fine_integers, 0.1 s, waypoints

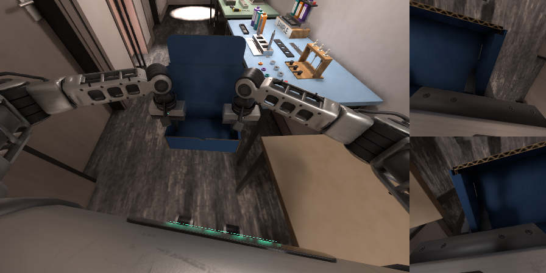R 440 -53 868, 0 0 -100, -9 100 0, 9. L 422 181 869, 1 0 -100, -9 100 0, 9. Base. Head 9 55. Camera 111 11 1285, 57 9 -82, 16 -99 0
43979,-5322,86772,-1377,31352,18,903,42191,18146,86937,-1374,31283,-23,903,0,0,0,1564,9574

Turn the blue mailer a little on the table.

43980,-5283,86770,-1393,31351,145,596,42217,18185,86924,-1445,31404,40,574,12,9,374,1557,9438
